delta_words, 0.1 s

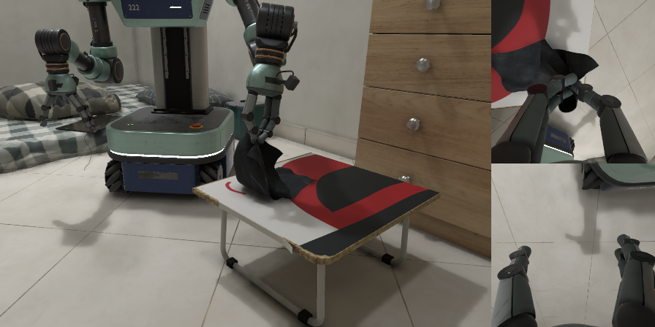R -543 262 1091, 0 100 0, 99 0 -11, 126, tips 0 -75 146, 12 74 147, -12 74 147. L 26 208 760, -15 97 -19, -74 -23 -63, 0, tips 0 6 146, 12 -2 146, -12 -6 148. Camera 559, 0 34 94, 100 0 0

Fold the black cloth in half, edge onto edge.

R right 0 tipaway 0 L right 6 up 31 near 13 tipnear 2 tipright 1t500472483i500520489m500524487
